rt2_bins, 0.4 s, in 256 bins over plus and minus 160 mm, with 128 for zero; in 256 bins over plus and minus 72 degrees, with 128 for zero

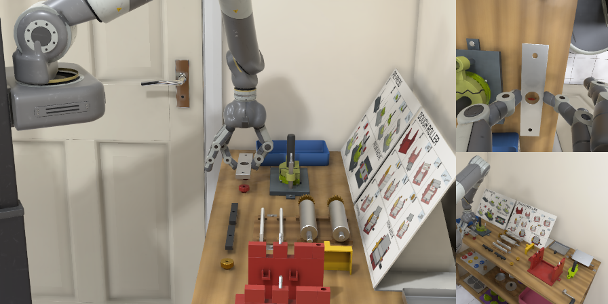R 579 90 868, 0 0 -100, -88 47 0, 32, tips 0 -28 175, 30 95 176, 0 27 177, -30 95 176. Base. Camera -259 -1648 1551, 39 86 -32, 91 -41 0

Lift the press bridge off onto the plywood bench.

0 128 128 126 128 128 128 226 128 128 128 128 128 128 128 128 128 128 128 128 128 128 128
